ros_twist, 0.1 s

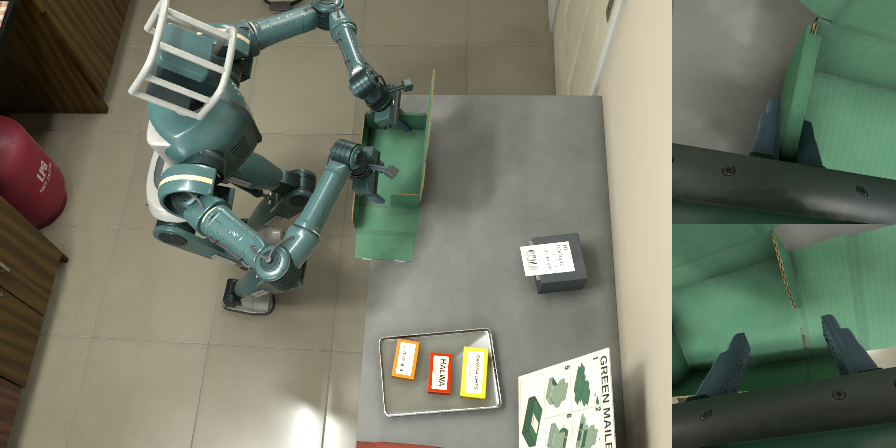R 486 -123 930, 30 15 -94, -4 -98 -17, 70. L 536 113 842, 49 -2 -87, -3 -100 1, 9. Base. Camera 655 -1036 2591, -15 43 -89, 99 9 -12

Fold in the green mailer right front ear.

right_twist: {linear: {x: -0.154, y: -0.160, z: -0.009}, angular: {x: -0.01, y: 0.30, z: 0.12}}
right_gripper: {position: 0.070}
left_twist: {linear: {x: 0.000, y: 0.000, z: 0.000}, angular: {x: 0.00, y: 0.00, z: 0.00}}
left_gripper: {position: 0.005}
cmd_vel: {linear: {x: 0.000, y: 0.000}, angular: {z: 0.00}}
